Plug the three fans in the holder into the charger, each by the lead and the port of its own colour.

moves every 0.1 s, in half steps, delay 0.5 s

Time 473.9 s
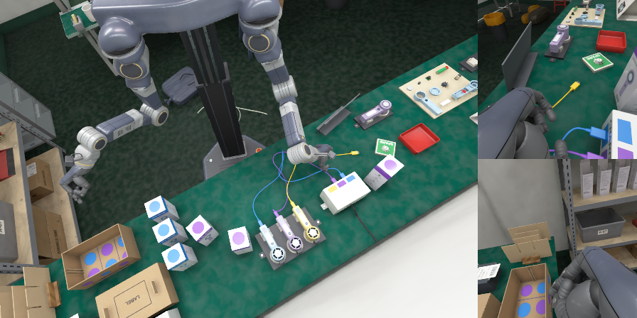C564 R334700312508571430401501490000t521544580i517546624m507544574r490540566l478539560e385709410 L569753361542586472461490409016t517475607i517431608m506456574r490460566l478461560e525707425

L543534541506478506500
L528528530503484501500
L516520521502490499500
L507510512
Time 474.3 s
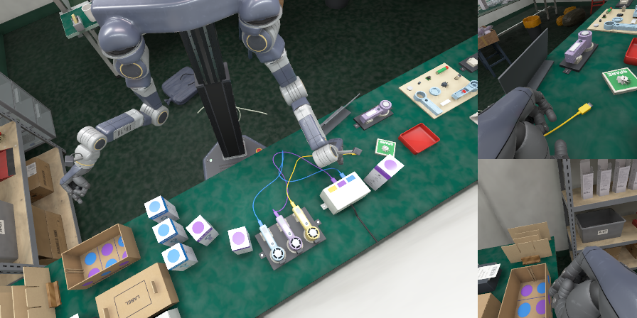C564 R334700312508571430401501490000t521544580i517546624m507544574r490540566l478539560e385709410 L585756371540591491486496401016t517475607i517431608m506456574r490460566l478461560e533704420

hold
hold
hold
hold
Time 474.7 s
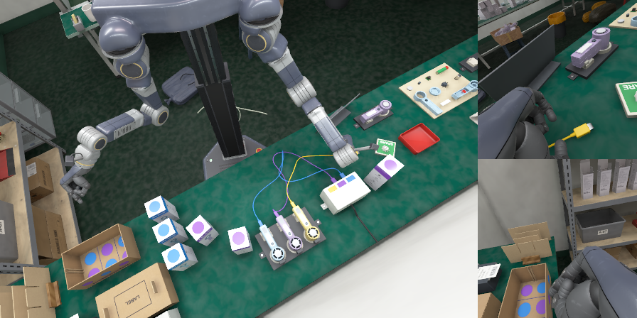C564 R334700312508571430401501490000t521544580i517546624m507544574r490540566l478539560e385709410 L595764380536593501505499400016t517475607i517431608m506456574r490460566l478461560e539700415

hold
L496500502
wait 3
L504506500
L510514501
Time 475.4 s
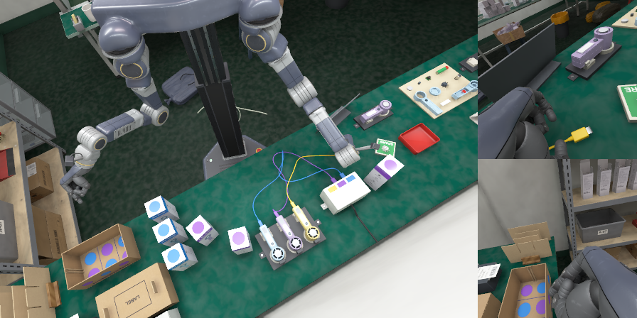C564 R334700312508571430401501490000t521544580i517546624m507544574r490540566l478539560e385709410 L596765381537593502506500400016t517475607i517431608m506456574r490460566l478461560e540700415

L517522502
L522528502498500501500
L520532503
L518532504
L513528502
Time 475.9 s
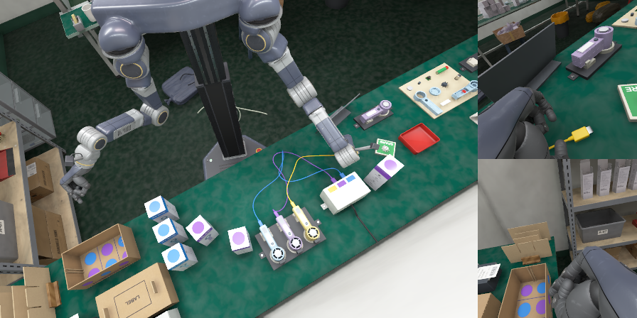C564 R334700312508571430401501490000t521544580i517546624m507544574r490540566l478539560e385709410 L596766381537593502506500400016t517475607i517431608m506456574r490460566l478461560e540700415

L510522501500500500500
L506516503
L505508502
L501504502
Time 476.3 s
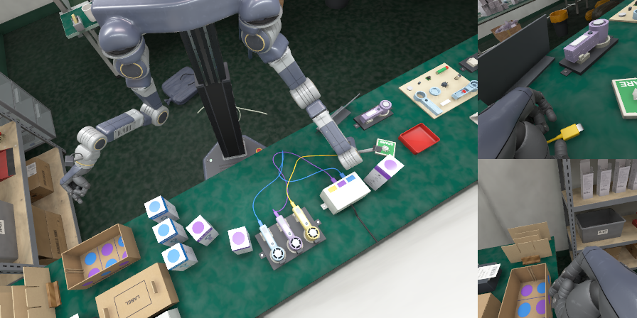C564 R334700312508571430401501490000t521544580i517546624m507544574r490540566l478539560e385709410 L601772381536593502506500400016t517475607i517431608m506456574r490460566l478461560e542698410

Lt501500500
hold
hold
Lt500495500i500505500
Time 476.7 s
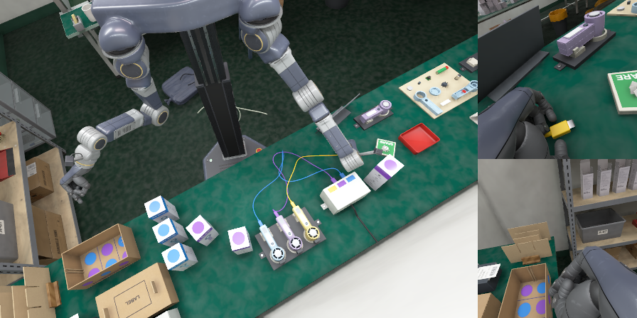C564 R334700312508571430401501490000t521544580i517546624m507544574r490540566l478539560e385709410 L603778381536593502506500400016t517475607i517431608m506456574r490460566l478461560e543695405

hold
L499502503500498500500
Li500504501
Li500504501
Lt500499500i500505500
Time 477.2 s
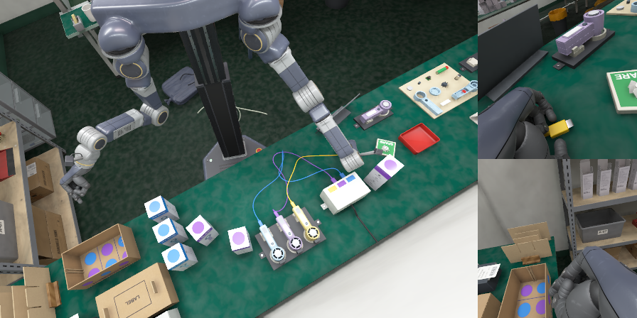C564 R334700312508571430401501490000t521544580i517546624m507544574r490540566l478539560e385709410 L604778381536593502506500400016t517474606i517431607m506456574r490460566l478461560e544695405

Lt500498500i500505500
Lt500497500i500505500
Lt501500500i500501500
Lt501498499i501503498m500500498r500500498l500499498
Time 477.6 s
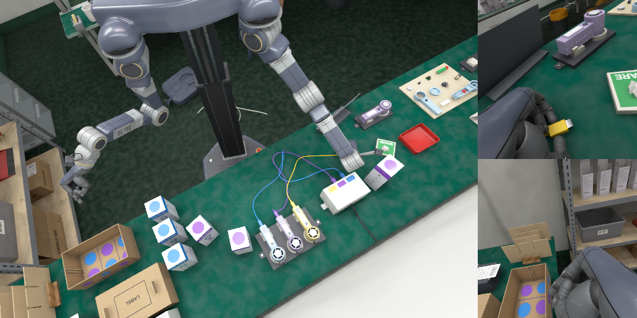C564 R334700312508571430401501490000t521544580i517546624m507544574r490540566l478539560e385709410 L604778381536593502507500400009t517470606i518436607m506456574r490460566l478461560e544695404

L501502502m500500497r500500497l501500497
L501494502t500496499i501504499m500500497l501499497
L499484503m500500497r500500497l501499497
L499480503t499499500i500503499m500500497r500500497
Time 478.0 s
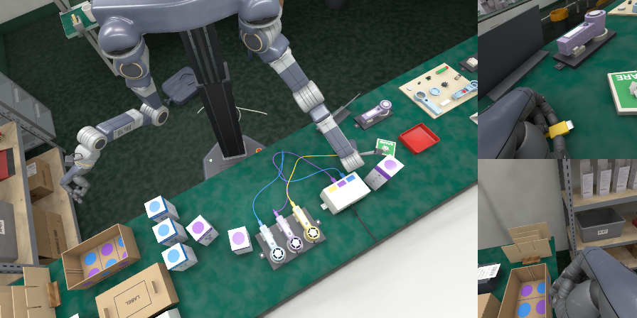C564 R334700312508571430401501490000t521544580i517546624m507544574r490540566l478539560e385709410 L604778381536593503507500400006t517469606i518439608m506456574r490460566l478461560e544695404

L499480503m500500497l500500498
L497478504m500500497r500499498l500500499e507500512
L498480501e507500512
hold
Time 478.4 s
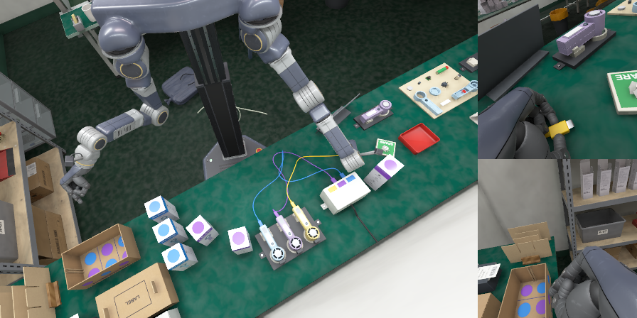C564 R334700312508571430401501490000t521544580i517546624m507544574r490540566l478539560e385709410 L604778381536593502507500400005t518468606i518439608m506456572r490460564l479461557e544695405

L498496501
hold
L499498503
L498498501500502500500t500498499i501504498m500500501
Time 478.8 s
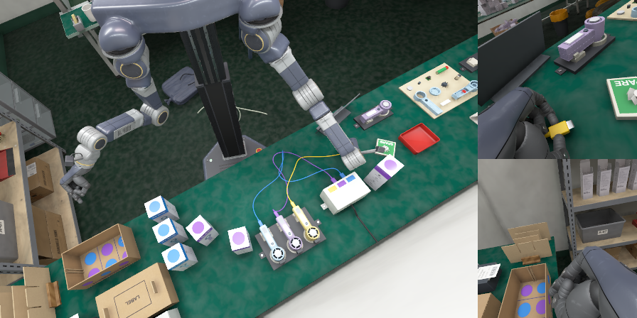C564 R334700312508571430401501490000t521544580i517546624m507544574r490540566l478539560e385709410 L604773381536593502507500400005t518468606i518439608m506456568r490460561l479460555e544696408

L489490492500508500500t500495497i501507496
L478480485500518500500t501492496i502510495m500500499r500499498l500499499
L466468475499526498500t501492496m500500497l500499498
L459458470499532498500t501491496i502511494r500499497
L455456468499536498500t501490496i502512494m500500497l500499498
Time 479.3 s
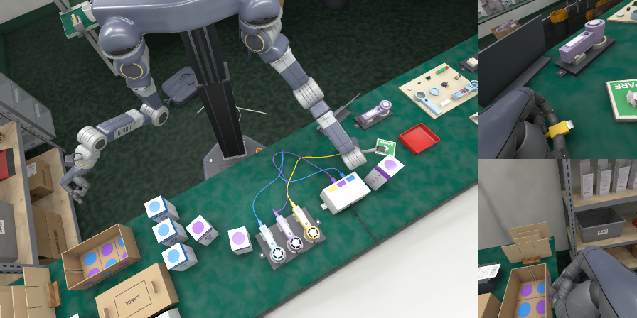C564 R334700312508571430401501490000t521544580i517546624m507544574r490540566l478539560e385709410 L604772381536593502507500400005t518468606i518439608m506456567r490459560l478460555e544696409

L455458468499536498500t501488494i503513492m500499498r500499498l500499498
L454462466499536498500t501486493i503515491
L452466462499536498500t501484491i503517489m500499499e478510523
L449472461499536498500t501485493r500499499e481508519
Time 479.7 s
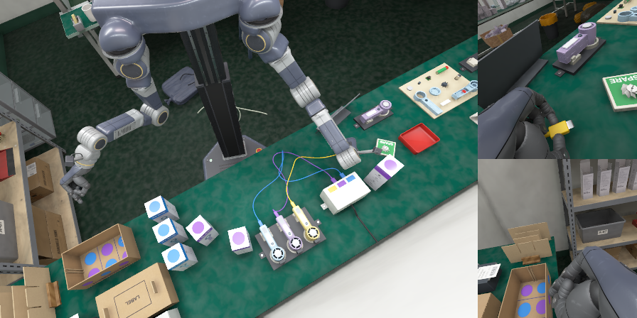C564 R334700312508571430401501490000t521544580i517546624m507544574r490540566l478539560e385709410 L599768377536593498495499400005t518467606i518440608m506456566r490458559l478459554e541699414

L448478462497534499500t501487494i500514491e478510514
L447488461497534499500t502489495i501512493m500500499e477510512
L447496461499536498500t502492496i501509495e478508510
L446504459499536498500e477508508
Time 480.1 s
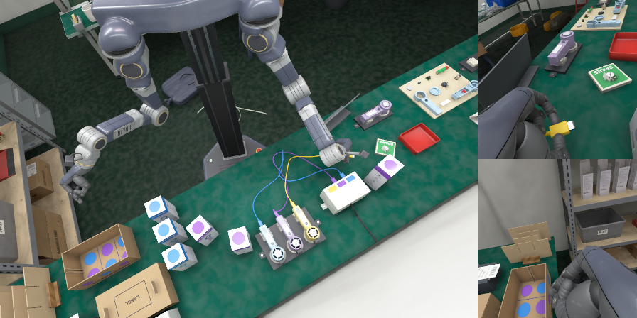C564 R334700312508571430401501490000t521544580i517546624m507544574r490540566l478539560e385709410 L589759369535593487468499405004t518467606i521440609m506455563r490458557l478458551e534704421

L447514461500536500500e479506507
L451528465498536501500e480506509
L458538468497534499500
L469544476499530498500
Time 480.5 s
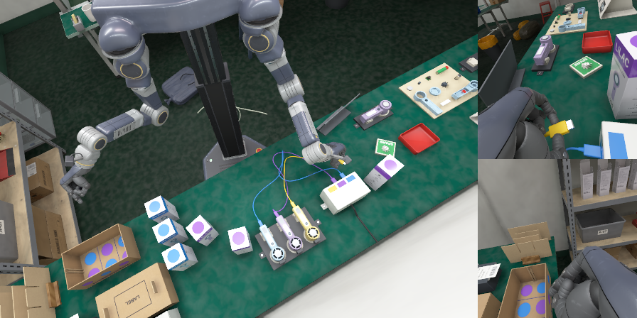C564 R334700312508571430401501490000t521544580i517546624m507544574r490540566l478539560e385709410 L577754360531592477444498417004t517467606i519441608m506455563r490457556l478458551e529706425

L481544485500526500500
L489538492498518501500t501490496i501511494
L495528496498512501500t502488495i502513493
L498514501t501491496i502510495
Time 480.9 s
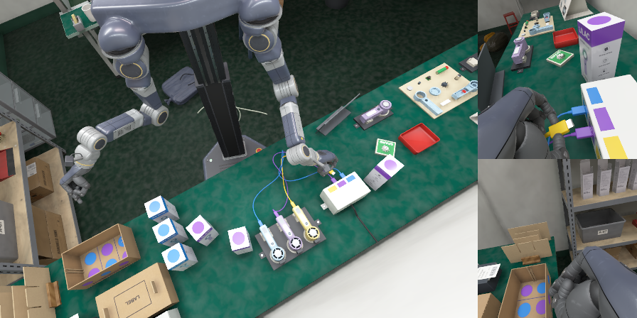C564 R334700312508571430401501490000t521544580i517546624m507544574r490540566l478539560e385709410 L566757351524592469423498436004t518467606i519440608m506455562r490457556l478458551e524707427

L499504503500502500500
hold
hold
hold
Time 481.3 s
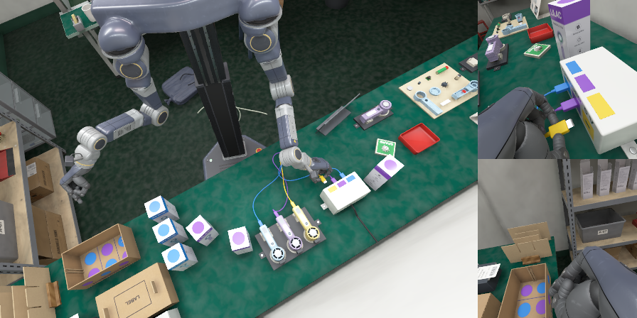C564 R334700312508571430401501490000t521544580i517546624m507544574r490540566l478539560e385709410 L560766346518592464412498452004t518467606i518440608m506455562r490457556l478458551e521708429

hold
L504498503
hold
hold
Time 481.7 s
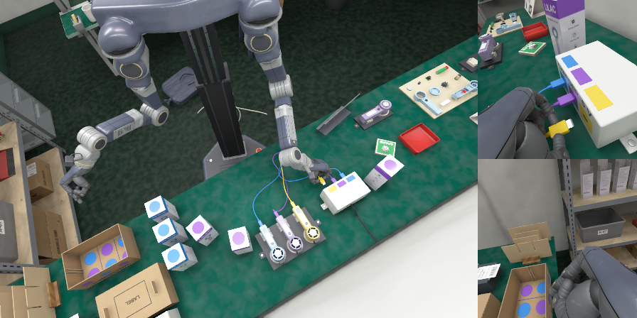C564 R334700312508571430401501490000t521544580i517546624m507544574r490540566l478539560e385709410 L560769346516592464411498455004t518467606i519440608m506455562r490457556l478458551e520708429

hold
L503500501505498504500
L504500495509496509500
L506500490513496511500
L508500489515496515500
L506500490511496512500
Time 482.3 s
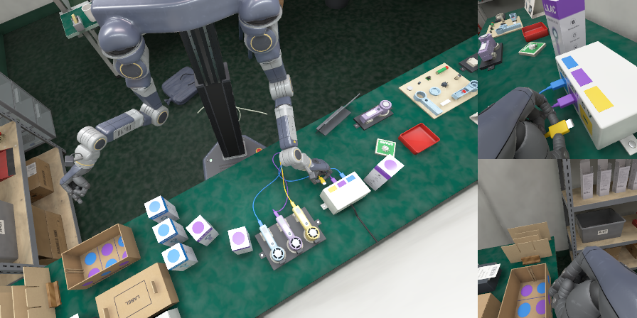C564 R334700312508571430401501490000t521544580i517546624m507544574r490540566l478539560e385709410 L560768346516592464411498455004t518467606i519440608m506455562r490457556l478458551e521708429

L504498491506498506500
L502498495504500503500
L503498496
Lt502489495i502512493
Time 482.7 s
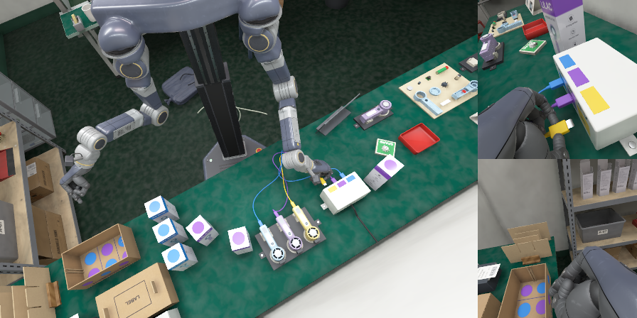C564 R334700312508571430401501490000t521544580i517546624m507544574r490540566l478539560e385709410 L561769345512595470412496453004t518467606i519440608m506455562r490457556l478458551e526707425

Lt502487494i502513492
Lt502488494
Lt501491496i502509495
Lt501489495i502511494
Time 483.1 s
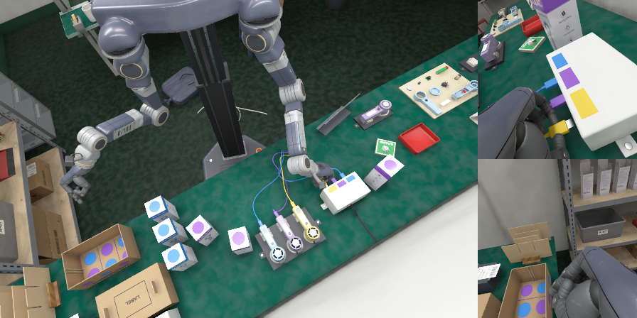C564 R334700312508571430401501490000t521544580i517546624m507544574r490540566l478539560e385709410 L561769343507597476413494451004t518467606i519441608m506455562r490457556l478458551e531705419

Lt502487493i503513492
Lt502487494
L504500498501502502500t502490495i502510494l500500499
L507500496502506504500i499511494
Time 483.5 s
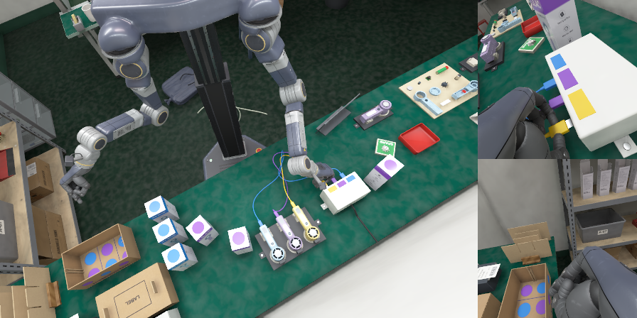C564 R334700312508571430401501490000t521544580i517546624m507544574r490540566l478539560e385709410 L562769343507597476413494451004t518467606i518441608m506455562r490457556l478458551e531704418

L506500494
L507500496501502502500t502487494i501513493l501500500
L507500496t503485492i502515491
L510500493t503483491i501516490
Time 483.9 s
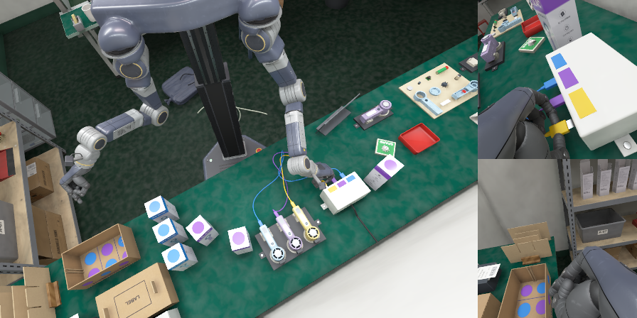C564 R334700312508571430401501490000t521544580i517546624m507544574r490540566l478539560e385709410 L561769343507597476413495451004t518467606i522441608m506455562r490457556l478458551e531704418

L509500488t504481489i499518488
L509502491t506480488
L510500493
hold
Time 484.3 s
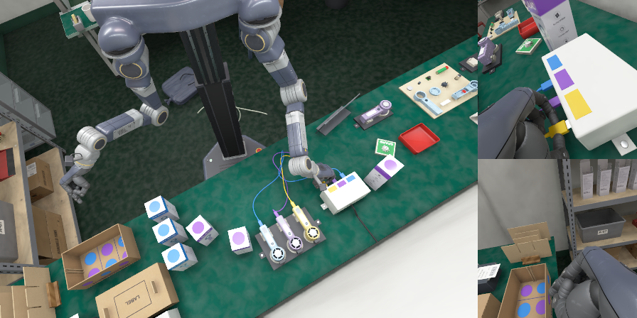C564 R334700312508571430401501490000t521544580i517546624m507544574r490540566l478539560e385709410 L562769342505597478412494453004t517467606i521441608m506455562r490457556l478458550e532704418

hold
L507500496
L504500500
L502500504
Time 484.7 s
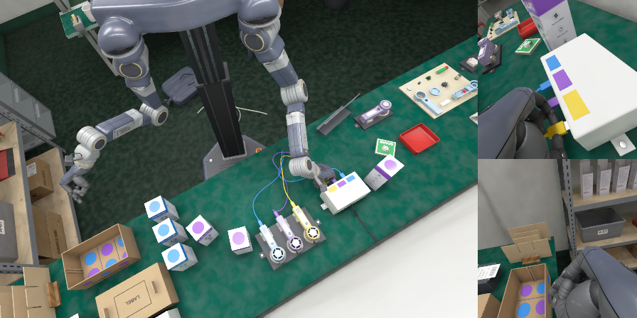C564 R334700312508571430401501490000t521544580i517546624m507544574r490540566l478539560e385709410 L562769341505597478412494453003t515467606i519441607m506455562r490457556l478458550e533703417

L500500504
L500500504505496504500
L502500504508492507500
L502500504511490508500
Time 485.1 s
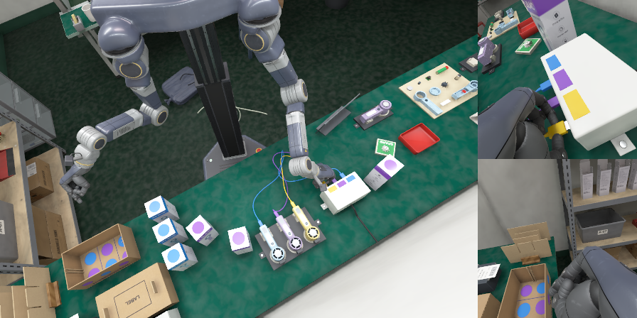C564 R334700312508571430401501490000t521544580i517546624m507544574r490540566l478539560e385709410 L562769341505597477412494453003t516467606i519441607m506455562r490457556l478458550e533704417

L502500504512490509500
L504500503510492510500
L504500503509492509500
L502500504506494506500
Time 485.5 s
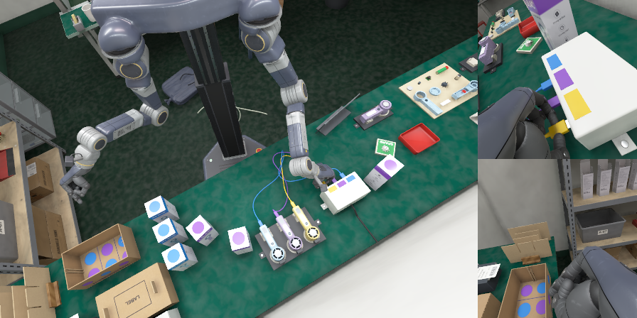C564 R334700312508571430401501490000t521544580i517546624m507544574r490540566l478539560e385709410 L562769342504598480413494452004t518467606i519441607m506455562r490457556l478458550e533704417

hold
L502502504501500502500
hold
hold
